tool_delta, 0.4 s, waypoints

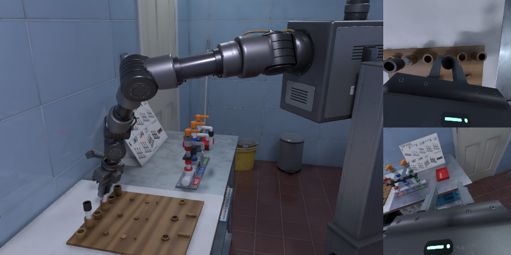R 471 389 1532, -86 35 37, 39 0 92, 48. L -329 593 986, -32 93 17, 48 0 88, 25. Camera 682, 0 33 94, 100 1 0

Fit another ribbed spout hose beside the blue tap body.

R500500500 L523511413500500501475
